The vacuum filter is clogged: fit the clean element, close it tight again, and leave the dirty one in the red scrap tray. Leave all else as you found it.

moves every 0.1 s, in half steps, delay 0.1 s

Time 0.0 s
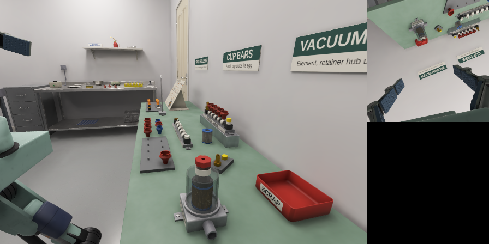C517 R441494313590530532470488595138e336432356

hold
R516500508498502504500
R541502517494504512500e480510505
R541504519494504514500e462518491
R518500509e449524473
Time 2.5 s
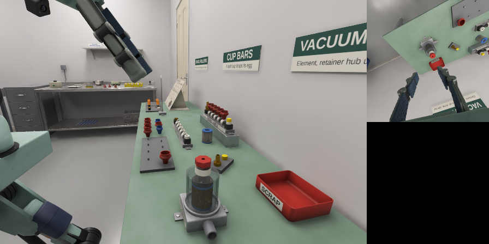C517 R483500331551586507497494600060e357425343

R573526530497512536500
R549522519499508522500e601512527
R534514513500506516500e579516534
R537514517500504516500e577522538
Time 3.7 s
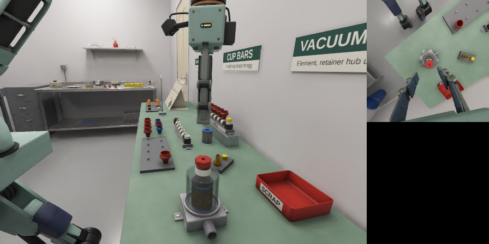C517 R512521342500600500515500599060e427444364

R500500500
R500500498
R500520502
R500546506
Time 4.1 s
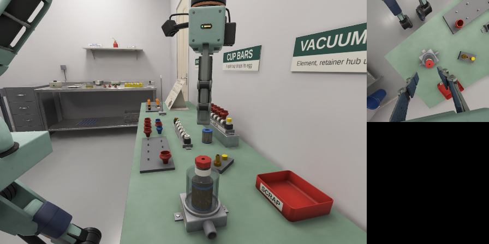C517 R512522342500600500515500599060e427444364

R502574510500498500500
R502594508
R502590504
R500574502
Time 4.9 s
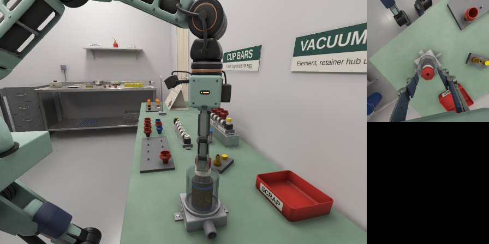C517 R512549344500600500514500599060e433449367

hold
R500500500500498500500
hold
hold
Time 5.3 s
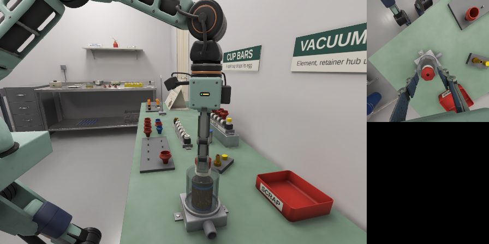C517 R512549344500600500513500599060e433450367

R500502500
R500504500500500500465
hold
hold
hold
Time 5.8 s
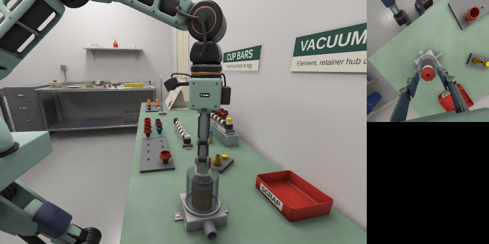C517 R512550344500600500513500599053e433450367

hold
hold
R500500500500494500500
R500500500500456500500
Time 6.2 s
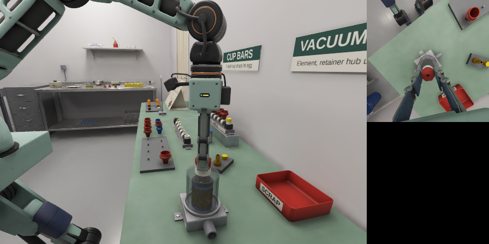C517 R512550344500600500513500599037e433450367

R500500500500414500500
R500500500500394500500
R500500500500394500500
R500500500498392500500
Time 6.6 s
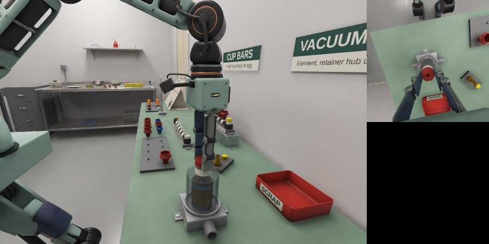C517 R512550344500600500462500592037e432448363

R500500500498392500500
R500500500500392500500
R500500500500392500500
R500500500500392500500
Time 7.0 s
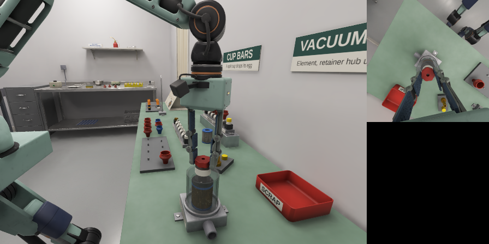C517 R512550344500600500407500536037e432447358

R500500500500392500500
R500500500500394500500
R500500500500392500500
R500500500500394500500
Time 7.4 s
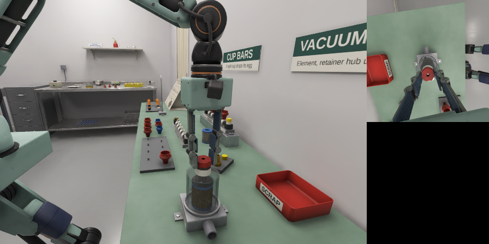C517 R512550344500600500410500457037e432446352

R500500498498394500500
R500500498498392500500
R500500498500392500500
R500500498498392502500
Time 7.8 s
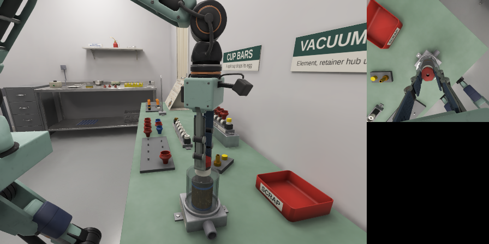C517 R512550344500600500469500405037e431445347

R500500498498392502500
R500500498498392500500
R500500498498392500500
R500500498498392500500
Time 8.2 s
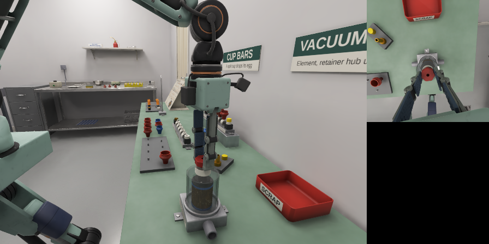C517 R512549344500600501548500412037e431445341

R500500498498392500500
R500500498498392500500
R500500498498392500500
R500500498498390500500
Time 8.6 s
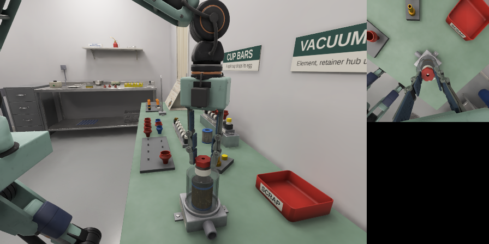C517 R512549344500600501596500474037e431446336

R500500498498394500500
R500500498500392500500
R500500496500392500500
R500500498500392500500
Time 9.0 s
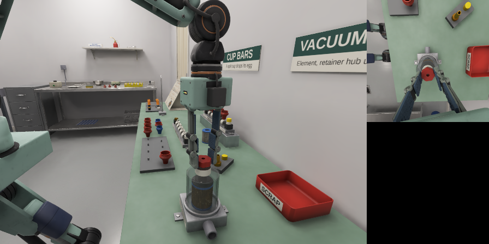C517 R512549344500600500585500552037e431448330

R500500498500392500500e501514464
R500502498500394500500
R500502498500400500500
R500502498500436500500
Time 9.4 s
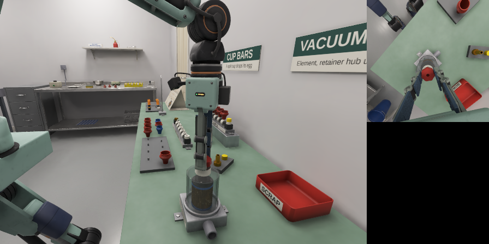C517 R512549344500600500521500598037e431450323

hold
hold
hold
R500502498500500500513
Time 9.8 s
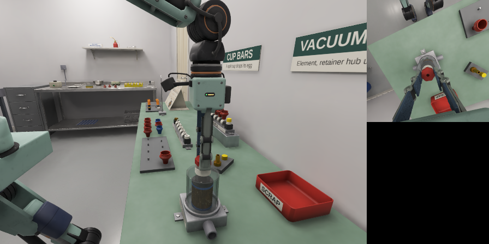C517 R512549344500600501493499600037e432452321

hold
hold
hold
R500500502
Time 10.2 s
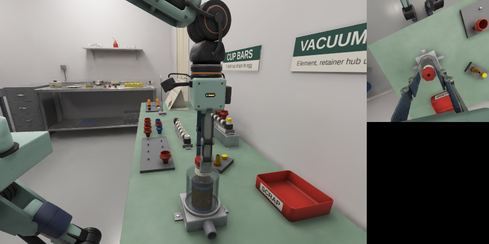C517 R512549343500600501492500600050e432452321

hold
R500500500500526500500
R500500500500568500500
R500500500500596500500
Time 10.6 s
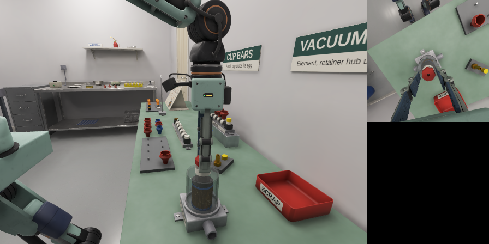C517 R512549343500600500507500600050e432451322

R500498502500606500500
R500498500500608500500
R500498500500608500500
R500500500500608500500
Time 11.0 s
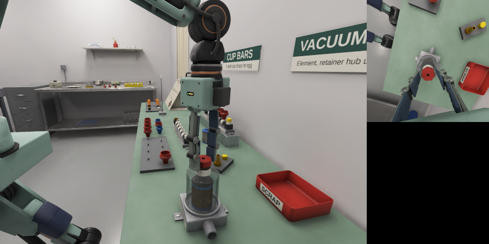C517 R512549343500600500576500565050e431449328

R500500500500608500500
R500500500500606500500
R500500500500606500500
R500500500500606500500
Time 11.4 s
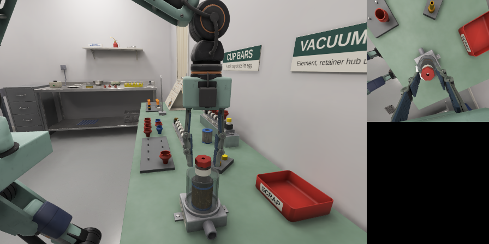C517 R512549344500600500599500490050e431447334

R500500500500608500500
R500500500500606500500
R500500500500608500500
R500500500500608500500
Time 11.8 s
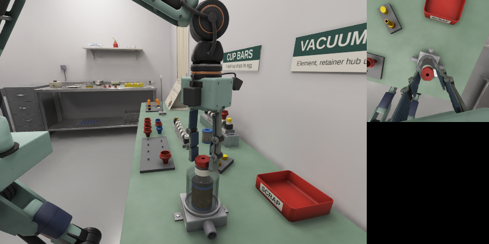C517 R512549343500600500561500421050e431446340

R500500500500606500500
R500500500500608500500
R500500500500608500500
R500500502500606500500
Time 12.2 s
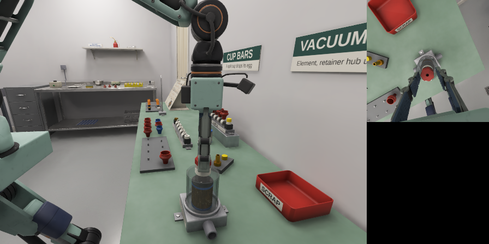C517 R512549343500600500484500401050e431445345

R500500502500606500500
R500500500500608500500
R500500500500608500500
R500500500500608500500
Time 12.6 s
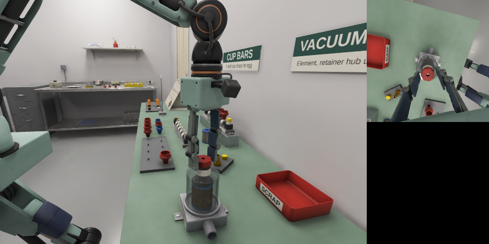C517 R512549344500600500418500443050e431446351

R500500500500608500500
R500500500500606498500
R500500500500608498500
R500500500500608500500
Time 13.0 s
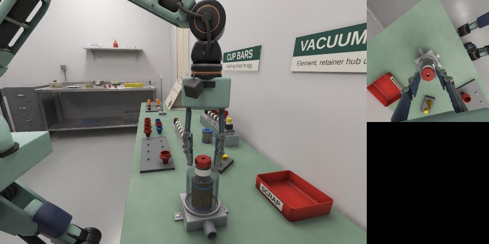C517 R512549344500600500402500520050e432446356

R500500500500608500500
R500500500500608500500
R498500500500606500500
R500500500500608500500
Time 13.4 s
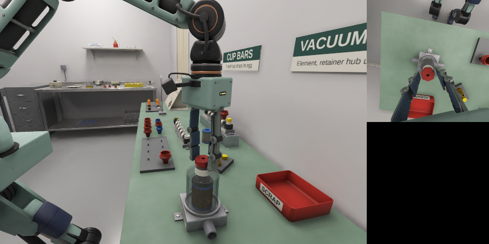C517 R512549344500600500448500585050e432448362

R500500500500608500500
R500500500500584500500
R500500500500542500500
hold
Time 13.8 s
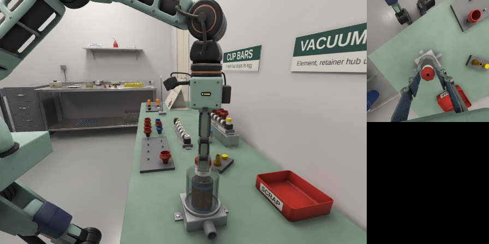C517 R512549344500600500512500599050e433450368

hold
R500500500500498500475
hold
hold
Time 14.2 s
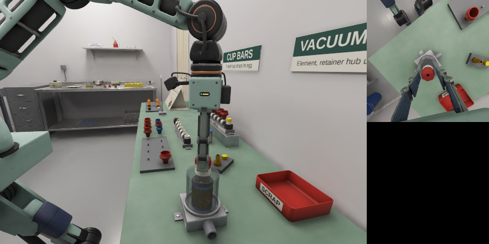C517 R512549344500600500514500599047e433450368

hold
hold
hold
R500500500500476500500
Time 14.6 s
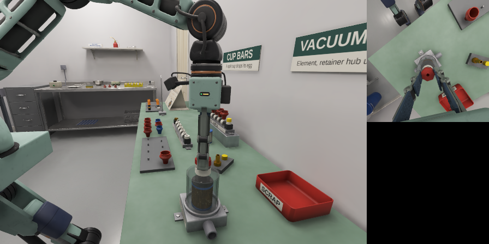C517 R512549344500600500514500599037e433450368

R500500500500432500500
R500500500500402500500
R500500500500394500500
R500500500498394500500
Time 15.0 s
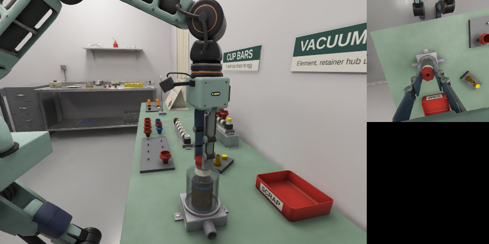C517 R512549344500600500461500592037e433449365

R500500500498392500500
R500500500500392500500
R500500500500392500500
R500500500500392500500
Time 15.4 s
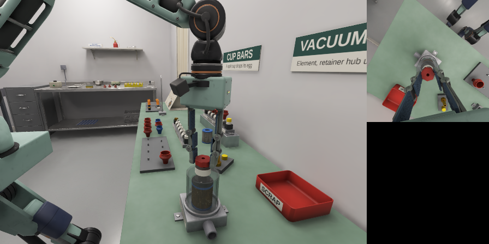C517 R512549344500600500407500536037e432447359

R500500500500392500500
R500500500500392500500
R500500500500394500500
R500500500500392500500
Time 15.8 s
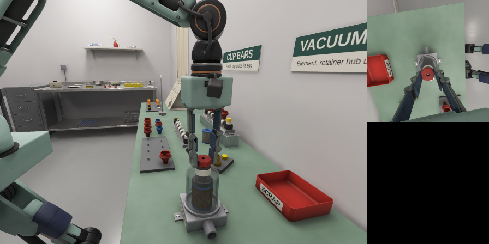C517 R512549344500600500410500457037e431446354

R500500500498390500500e497496468
R500500500498392500500
R500500500500392500500
R500500500498394502500
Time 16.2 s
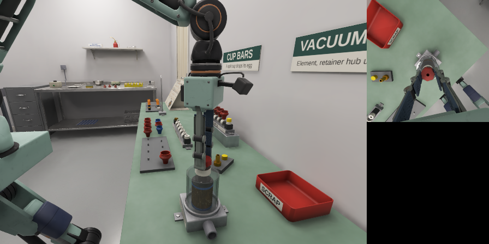C517 R512549344500600500470500405037e431445347

R500500500498392502500
R500502500498392500500
R500502500498392500500
R500502500498392500500
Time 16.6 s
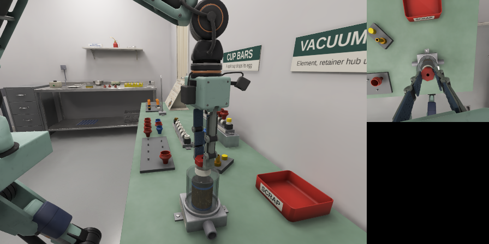C517 R512549344500600501548500412037e431445342

R500502500498392500500
R500502500498392500500
R500502500498392500500
R500502500500392500500
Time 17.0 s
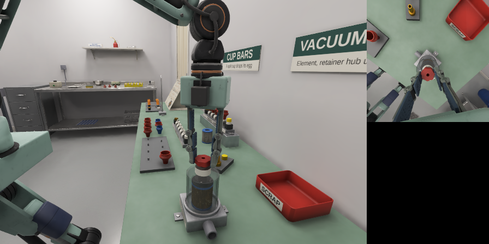C517 R512549344500600500597500474037e431446336

R500502500500392500500
R500502500500390500500
R500502500500392500500
R500502500500394500500
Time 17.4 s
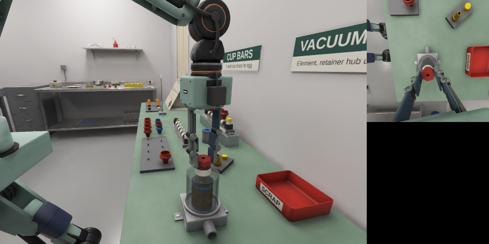C517 R512549344500600500585500553037e431448331

R500502500500394500500
R500502500500392500500
R500502500500392500500
R500502500500416500500
